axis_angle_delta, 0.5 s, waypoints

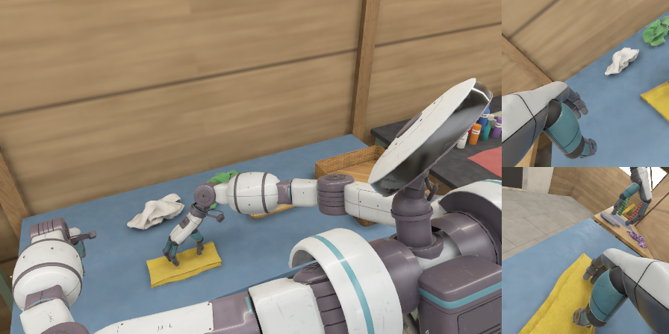R 733 361 839, 0 0 -100, -11 99 0, 70, tips 21 13 153, 30 103 155, 6 103 154. L 715 701 972, 1 0 -100, -100 0 -1, 59, tips 21 -18 153, 30 -98 155, 6 -98 155. Base. Camera -343 499 1898, 78 -29 -55, -38 -93 -4

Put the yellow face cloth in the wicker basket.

right position: -0.1 -0.1 -1.3; rotation: 0.71 0.71 -0.01 0.5; gripper: 7.0; thumb: 0.0 0.0 0.0; index: 0.0 0.0 0.0; middle: 0.0 -0.1 0.0
left position: 0.0 0.1 0.1; gripper: 6.0; thumb: 0.0 0.0 0.0; index: 0.0 0.0 0.0; middle: 0.0 0.0 0.0
base: 0.0 0.0 0.0
